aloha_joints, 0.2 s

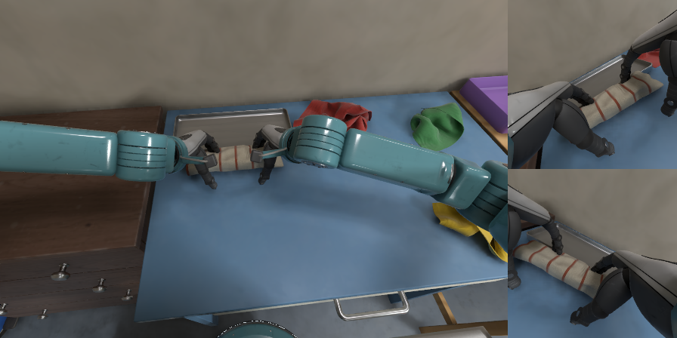R joints 63 34 -69 117 27 -75 82, 516 -56 816, 2 31 -95, 100 -2 2, 87, tips 15 -3 124, 22 96 125, 5 101 124. L joints 100 34 -113 116 33 -56 111, 516 54 815, 1 -31 -95, -100 2 -2, 86, tips 15 3 124, 21 -97 125, 5 -100 124. Torso joints 218. Base. Head -6 54. Camera 178 -7 1261, 58 -6 -81, -10 -99 0
[1.752, 0.591, -1.970, 2.027, 0.577, -0.975, 1.937, 0.90, 0.015, 0.003, 0.124, 0.021, -0.097, 0.125, 0.005, -0.100, 0.124, 1.097, 0.596, -1.205, 2.036, 0.473, -1.311, 1.431, 0.90, 0.015, -0.003, 0.124, 0.022, 0.096, 0.125, 0.005, 0.101, 0.124, 0.218, 0.000, 0.000, 0.000, -0.100, 0.948]

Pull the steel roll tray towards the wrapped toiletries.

[1.761, 0.589, -1.966, 2.020, 0.609, -0.970, 1.921, 0.87, 0.015, 0.003, 0.124, 0.021, -0.096, 0.125, 0.004, -0.094, 0.125, 1.105, 0.594, -1.197, 2.030, 0.497, -1.317, 1.423, 0.86, 0.015, -0.003, 0.124, 0.021, 0.096, 0.125, 0.004, 0.093, 0.125, 0.217, 0.000, 0.000, 0.000, -0.100, 0.948]
